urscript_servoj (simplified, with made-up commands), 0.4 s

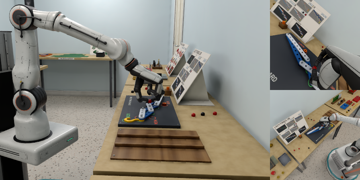R joints -20 -4 117 8 33 -33, 556 235 44, 5 3 -100, 85 53 6, 3, tips 25 49 154, 26 81 156, 9 64 89, -14 60 80, -31 60 72. Torso joints 300. Base. Camera 937 -797 372, -40 89 -24, 91 41 1
servoj([-0.3453, -0.0768, 2.0450, 0.1480, 0.5782, -0.5721])
rq_move(250)
set_thumb([0.025, 0.049, 0.154])
set_index([0.026, 0.081, 0.156])
set_middle([0.009, 0.064, 0.089])
set_ring([-0.014, 0.060, 0.080])
set_little([-0.031, 0.060, 0.072])
set_torso([0.300])
set_base([0.000, 0.000, 0.0000])

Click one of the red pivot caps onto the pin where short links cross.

servoj([-0.3644, -0.0593, 2.0656, 0.1517, 0.5318, -0.5446])
rq_move(255)
set_thumb([0.026, 0.062, 0.149])
set_index([0.028, 0.069, 0.150])
set_middle([0.009, 0.064, 0.090])
set_ring([-0.015, 0.061, 0.079])
set_base([0.000, 0.000, 0.0001])
